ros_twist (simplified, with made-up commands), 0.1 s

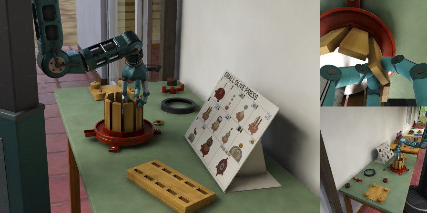R 370 -140 152, -3 -5 -100, -93 -37 4, 4, tips 0 -6 148, 16 9 152, -6 3 150. Base. Camera -956 -986 723, 82 46 -35, 50 -87 3

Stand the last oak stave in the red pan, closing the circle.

twist: {linear: {x: -0.001, y: -0.002, z: -0.007}, angular: {x: 0.00, y: 0.00, z: 0.00}}
gripper: {position: 0.028}
thumb: {thumb_x: 0.000, thumb_y: 0.000, thumb_z: 0.000}
index: {index_x: 0.000, index_y: 0.000, index_z: 0.000}
middle: {middle_x: 0.000, middle_y: 0.000, middle_z: 0.000}
cmd_vel: {linear: {x: 0.000, y: 0.000}, angular: {z: 0.00}}
